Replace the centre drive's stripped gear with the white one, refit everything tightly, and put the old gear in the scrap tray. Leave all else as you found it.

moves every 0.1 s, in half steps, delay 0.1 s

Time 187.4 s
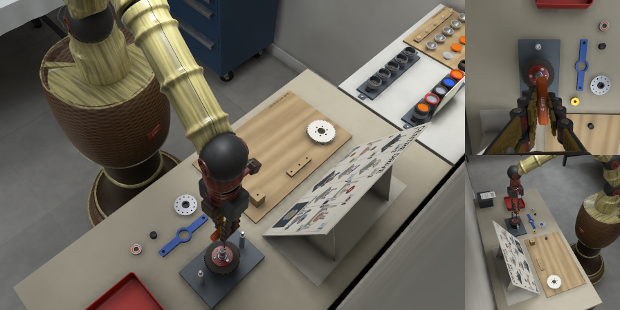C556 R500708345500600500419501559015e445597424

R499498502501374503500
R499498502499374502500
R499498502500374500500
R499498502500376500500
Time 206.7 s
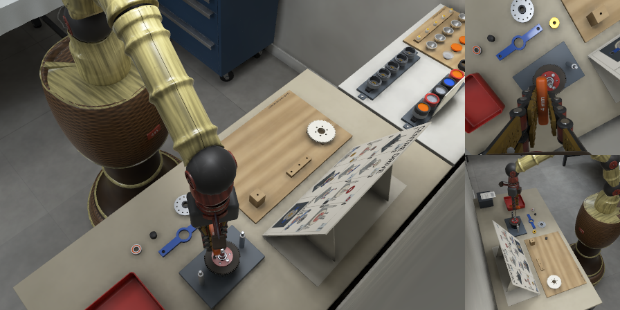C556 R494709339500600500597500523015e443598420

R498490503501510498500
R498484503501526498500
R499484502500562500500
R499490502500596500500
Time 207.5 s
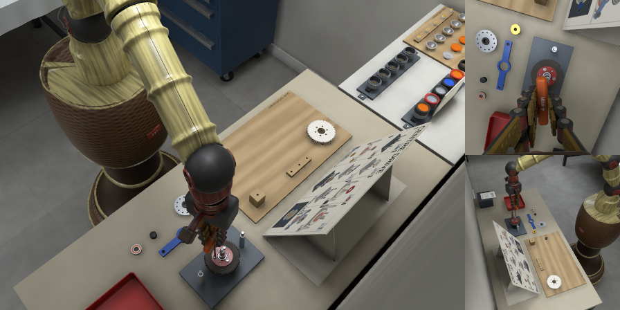C556 R494707338500600500583500444015e443598421

R499496502500618500500
R498496503500620500500
R498496503500620500500
R498496503500620500500
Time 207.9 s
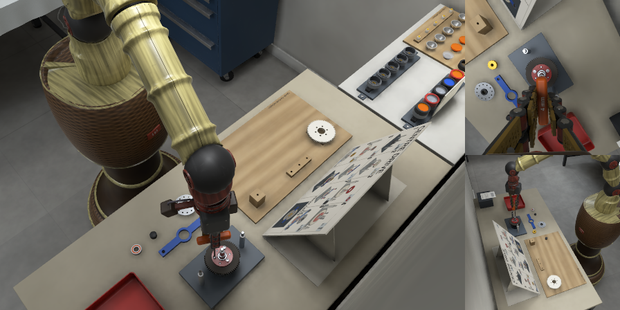C556 R494707338500600500503500400015e443598420

R500498504498620499500
R500498504498620499500
R500496504500618500500
R498496503500618500500
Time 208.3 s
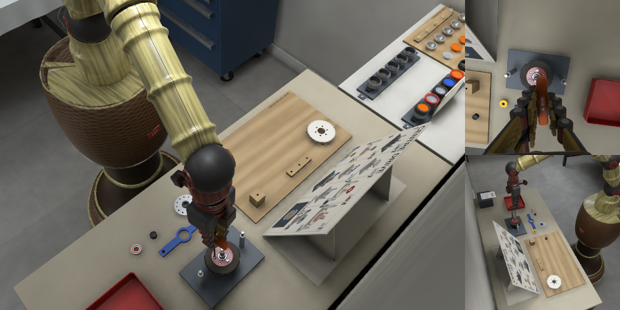C556 R494708339500600500427500432015e443598421

R498496503500620500500
R498498503498620499500
R500496504498620499500
R500496504498620499500
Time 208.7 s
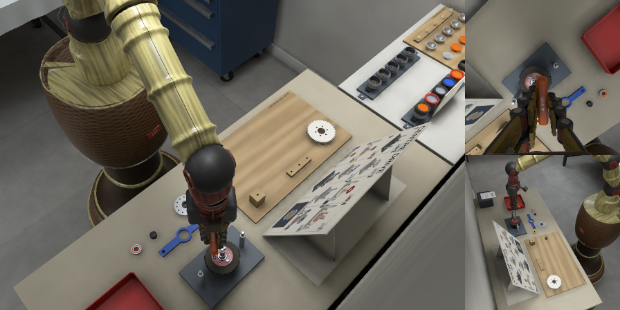C556 R494708338500600500400500509015e443598421

R500496504499620497500
R500496504499620497500
R500496504500620500500
R501496503500620500500
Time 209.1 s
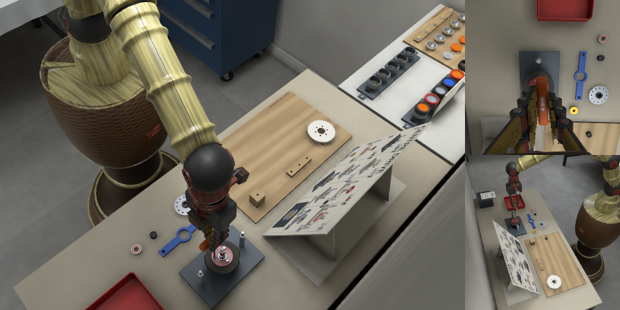C556 R494708339500600500433500574015e443597421

R501496503500620500500
R501498503498614499500
R501496503498590499500
R500498504500560500500
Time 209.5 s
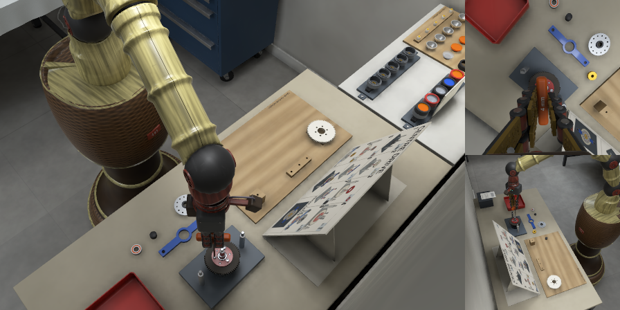C556 R494708339500600500510500599015e443598421

R500502504500530500500
R499506502
R499504502
R501500503500500500500
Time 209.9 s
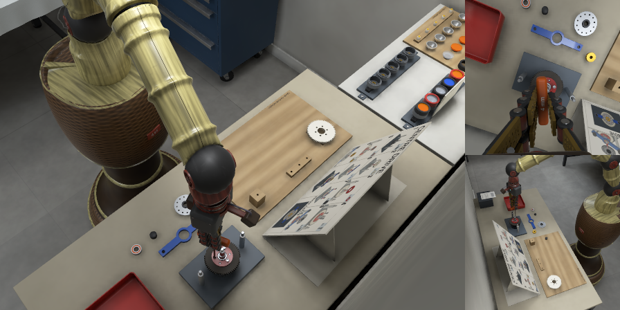C556 R494709339500600500537500593015e443598420

hold
hold
R498498503500450500500
R498498503500400500500
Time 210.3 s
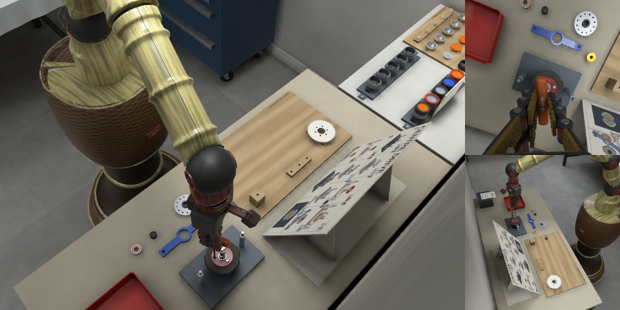C556 R494709339500600500535500593015e443598420

R498498503500376500500
R498498503500376500500
R498498503500374500500
R499498502500374500500
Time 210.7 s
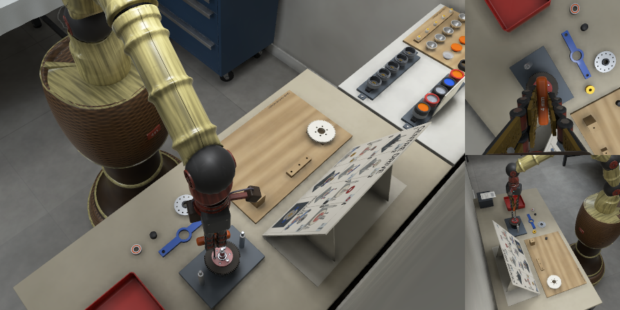C556 R494709339500600500462500593015e443598420

R499498502502374501500
R499498502502376501500
R499498502500376500500
R499498502500374500500
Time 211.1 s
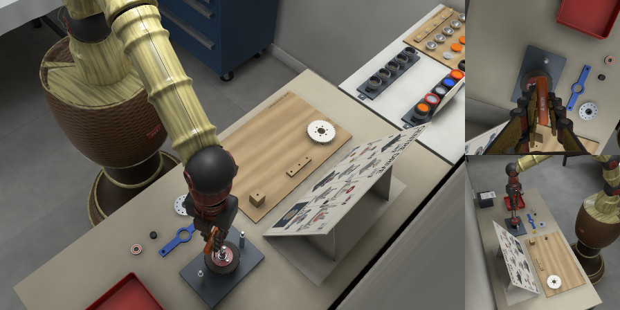C556 R494709339500600500402500519015e443598420

R499498502500374500500
R501498503500374500500
R501498503500374500500
R501498503500374500500
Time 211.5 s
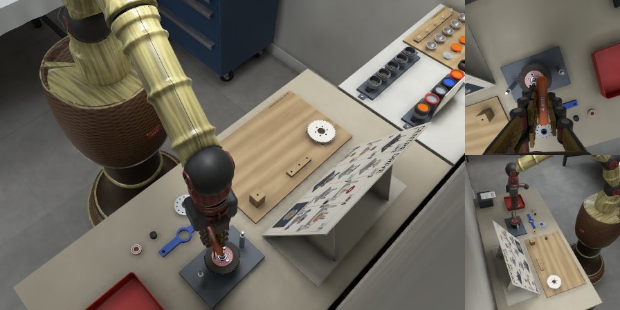C556 R494709338500600500424500435015e443598420

R501498503500376500500
R501498503500376500500
R501498503500374500500
R501498503500374500500
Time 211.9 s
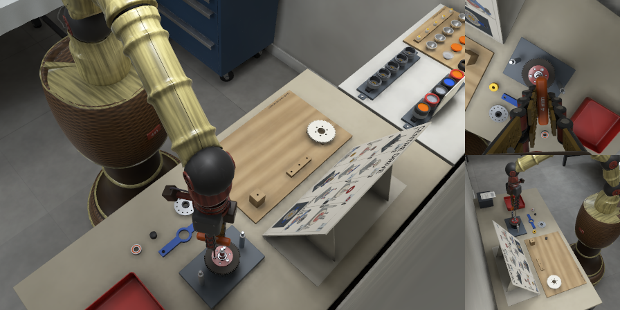C556 R494709338500600500490500400015e443598420

R500498504500374500500
R501498506500374500500
R501498506500374500500
R500498504500374500500
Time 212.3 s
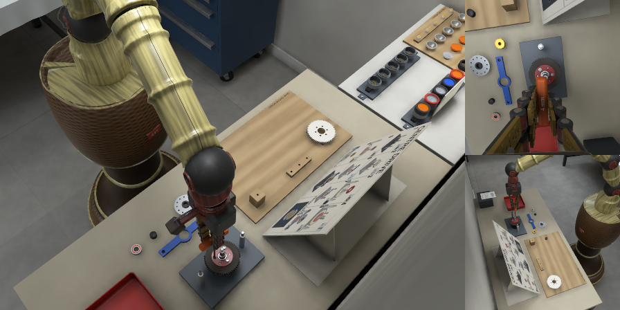C556 R494709338500600500571500430015e443598420

R500498504500374500500
R500498504500384500500
R500498504500424500500
hold
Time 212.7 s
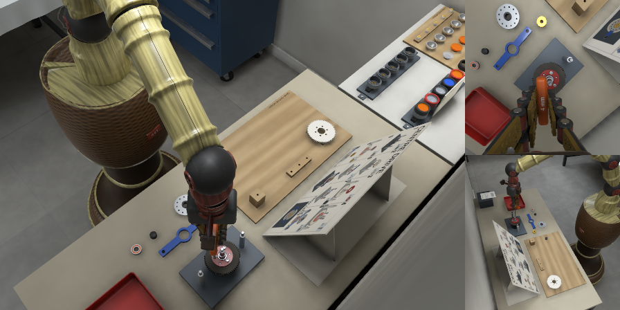C556 R494709338500600500600500509015e443598420

hold
hold
R500490504500510500500
R500484504500526500500
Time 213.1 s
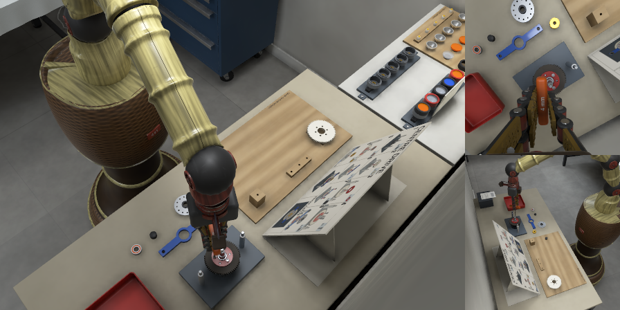C556 R494709339500600500597500523015e443598420

R499482502500562500500
R499490502498596499500
R499496502498616499500
R499498502498620499500
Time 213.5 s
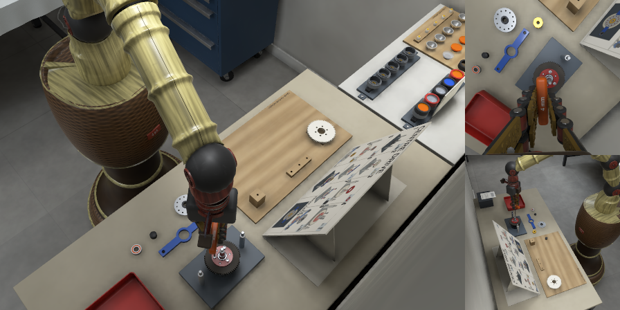C556 R494707338500600500599500483015e443598421

R499496502500620500500
R498496503500618500500
R498496503500618500500
R498496503498620499500
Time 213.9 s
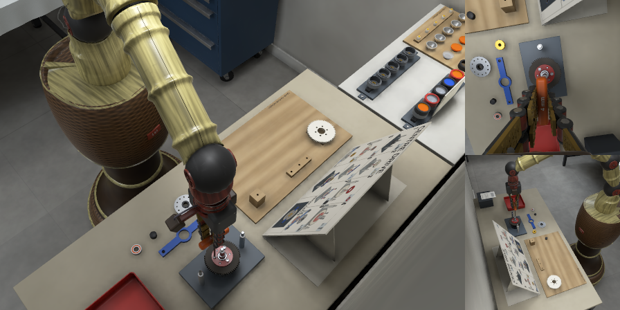C556 R494707338500600500553500415015e443598420

R498496503498620499500
R498496503498620499500
R498496503501620498500
R498498503501620498500
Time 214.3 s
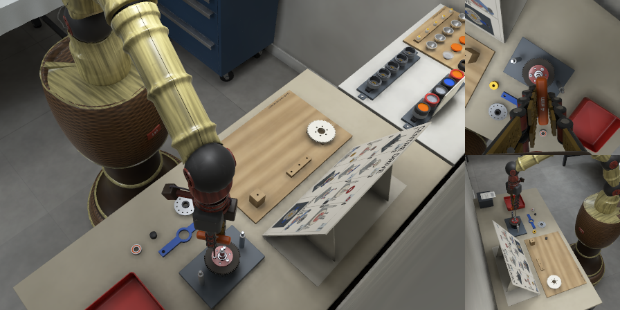C556 R494707338500600499461499408015e443598421

R498498503500620500500
R500496504500618500500
R500496504498618499500
R500496504498620499500
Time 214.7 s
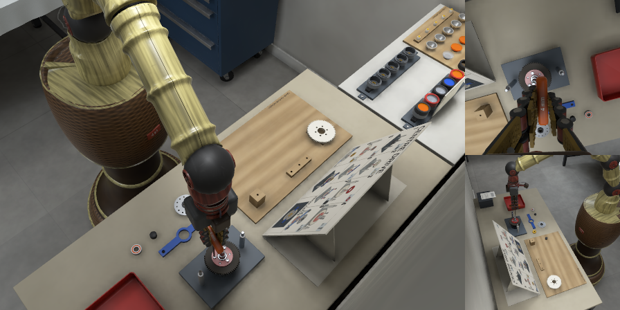C556 R494707338500600500409500458015e443598420

R500496504498620499500
R500496504500620500500
R500496504500620500500
R501498503499620497500
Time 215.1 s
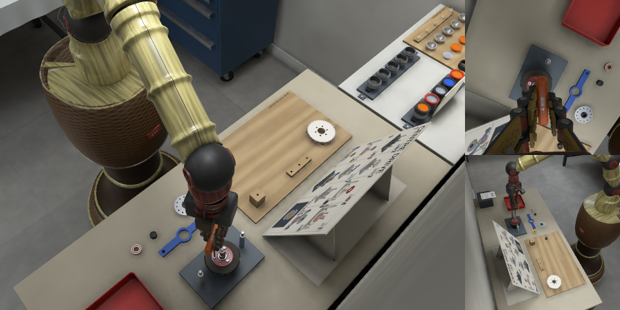C556 R494707339500600500413500549015e443598421

R501496503498620499500
R500496504500620500500
R500496504500620500500
R501498503498614499500
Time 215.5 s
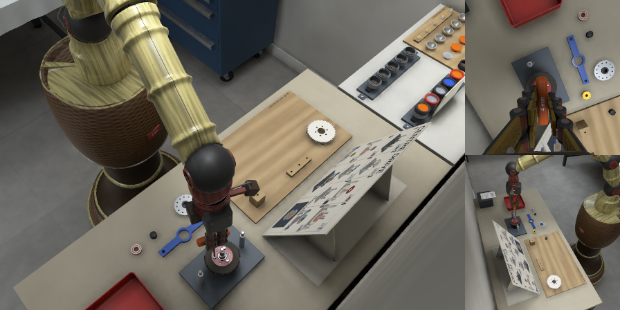C556 R494707339500600500469500595015e443598421

R501498503498590499500
R501498503498560499500
R498502503500530500500
R498504503
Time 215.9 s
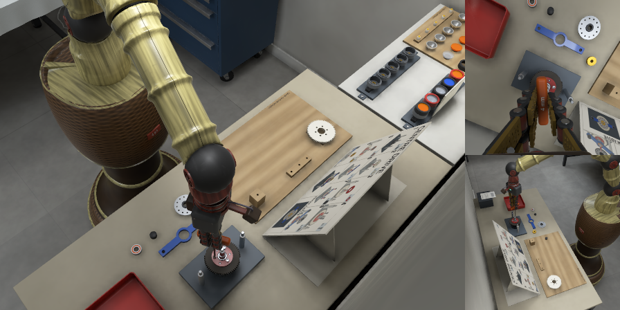C556 R494708339500600500533500594015e443598421

hold
R501500503500500500500
hold
hold
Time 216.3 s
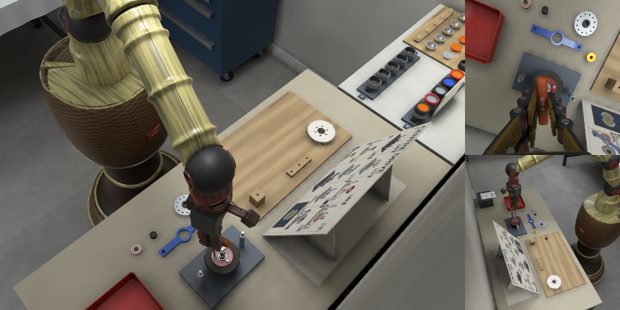C556 R494709339500600500537500593015e443598420

R498498503500450500500
R498498503500402500500
R498498503500376500500
R498498503500374500500
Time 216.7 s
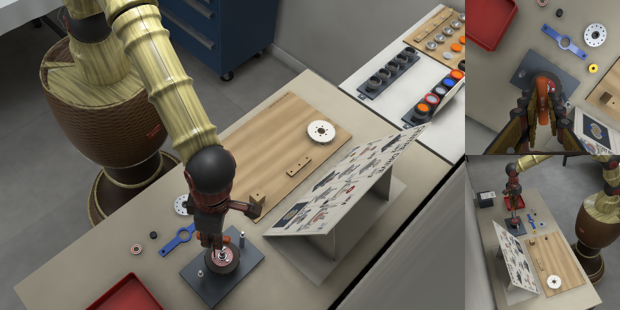C556 R494709339500600500505500600015e443598420

R498498503500374500500
R499498502500376500500
R499498502500376500500
R499498502500374500500
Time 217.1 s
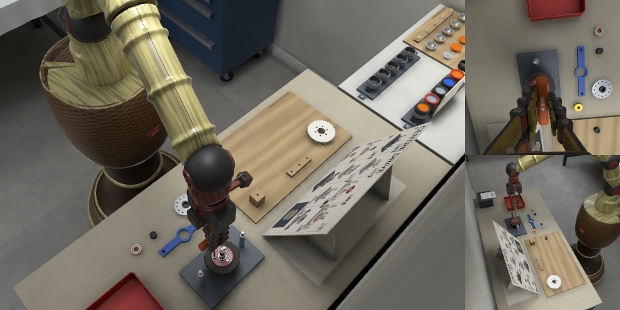C556 R494709339500600500426500568015e443598420

R499498502500374500500
R499498502499374502500
R501498503499374502500
R501498503499374502500
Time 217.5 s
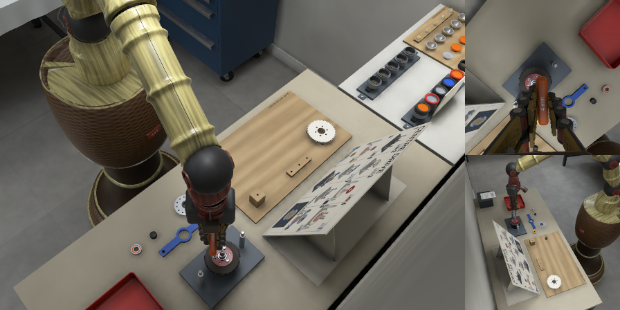C556 R494709339500600500401500485015e443598420

R502498501500374500500
R500498500502376501500
R501498503500376500500
R501498503500374500500
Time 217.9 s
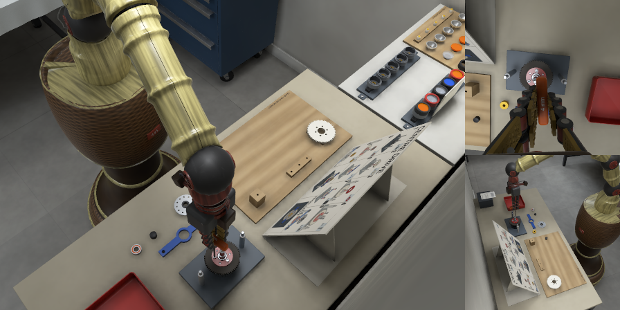C556 R494709338500600500458500409015e443598420

R501498503500374500500
R501498503500374500500
R500498504500374500500
R500498504500374500500
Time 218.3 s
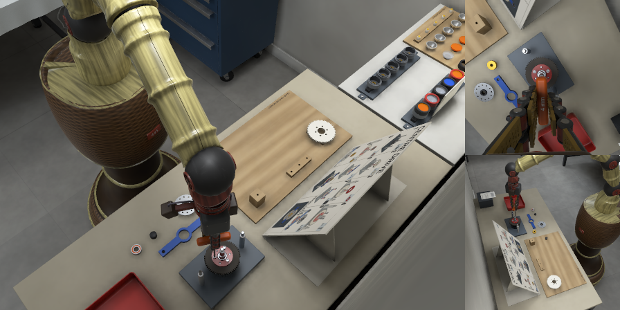C556 R494709338500600500534500406015e443598420

R500498504500374500500
R500498504500376500500
R500498504500376500500
R500498504500382500500
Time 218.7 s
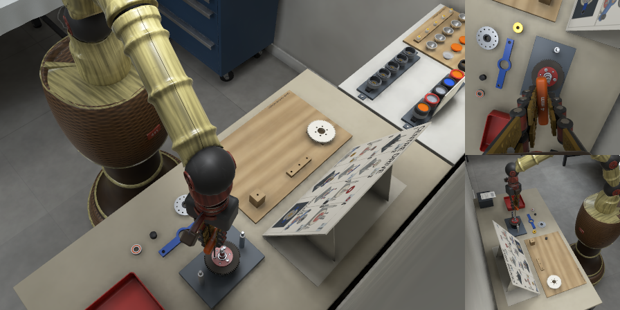C556 R494709338500600500595500467015e443598420

R500498504500422500500
hold
hold
hold
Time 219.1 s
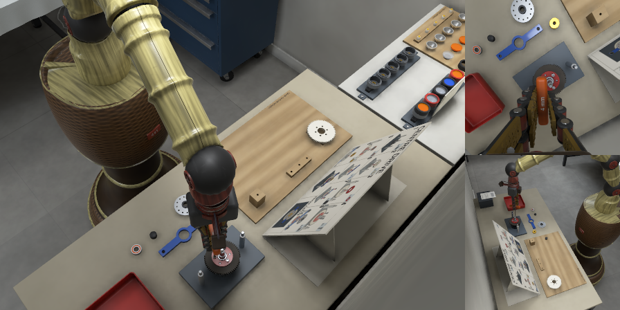C556 R494709339500600500597500523015e443598420

hold
R501490503500510500500
R501482503500526500500
R499482502500562500500
R498490503498596499500
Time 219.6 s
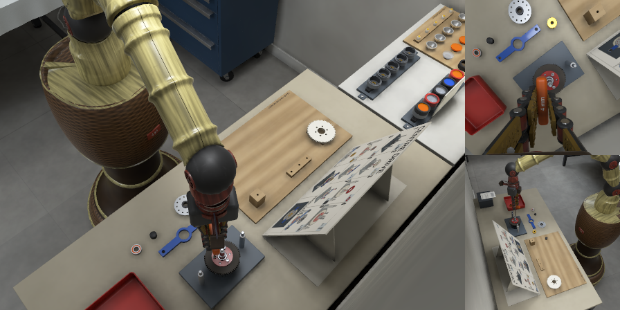C556 R495708338500600500599500515015e443598420

R498496503498616499500
R499496502498620499500
R499496502500620500500
R499496502500618500500
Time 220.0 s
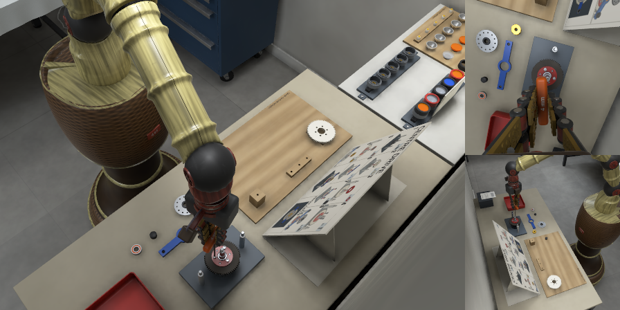C556 R494707338500600500583500444015e443597421

R499498502500618500500
R498496503498620499500
R498496503498620499500
R498496503498620499500
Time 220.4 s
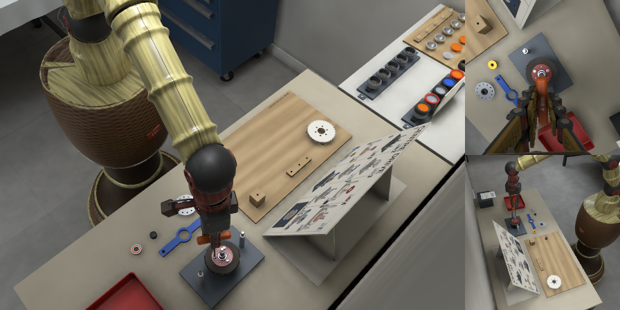C556 R494707338500600500503500400015e443597421

R498498503501620498500
R498498503501620498500
R498496503500618500500
R500496504500618500500
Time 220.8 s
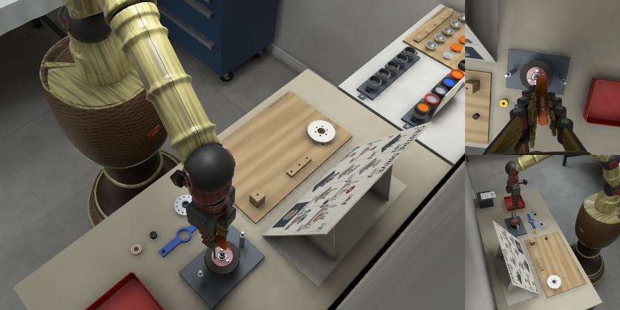C556 R494707338500600500434500424015e443598420

R500496504498620499500
R500496504498620499500
R500496504500620500500
R500496504500620500500
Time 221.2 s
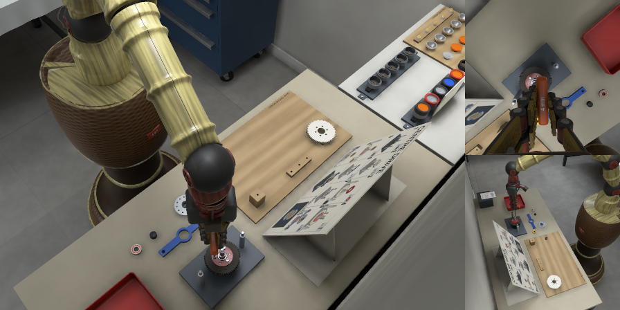C556 R494707338500600500400500499015e443597421

R500498504498620499500
R500496504498620499500
R500496504499620497500
R501496503499620497500
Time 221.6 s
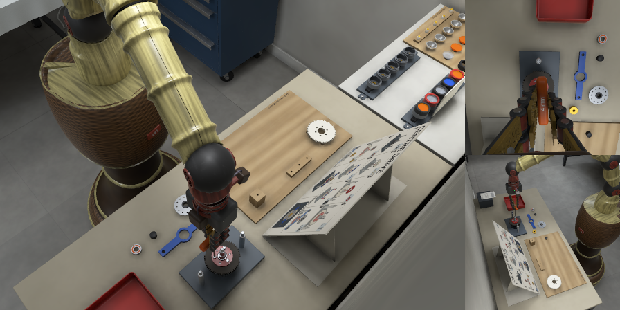C556 R494707339500600500433500574015e443597421

R501498503500620500500
R501496503500614500500
R501496503500590500500
R498498503498560499500
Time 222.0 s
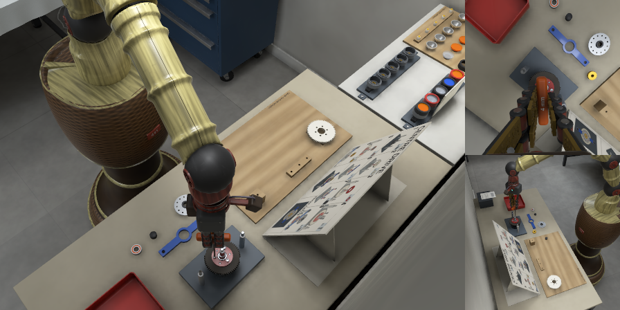C556 R494707339500600500510500599015e443598421

R498502503500530500500
R500506504
hold
hold
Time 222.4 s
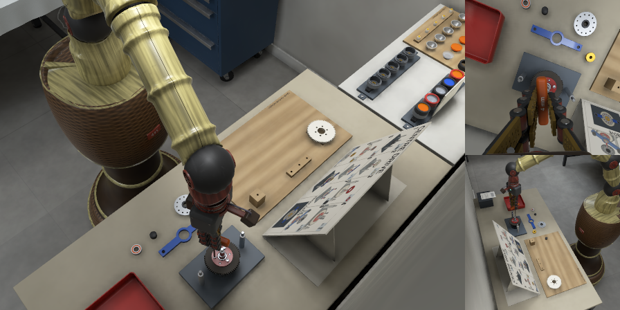C556 R494708339500600500537500593015e443598420

hold
R498498503500452500500
R498498503500402500500
R498498503500376500500
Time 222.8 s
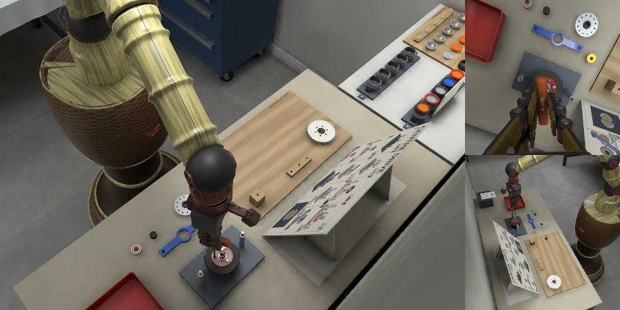C556 R494709339500600500527500596015e443598420

R498498503500374500500
R499498502500374500500
R499498502500376500500
R499498502500376500500
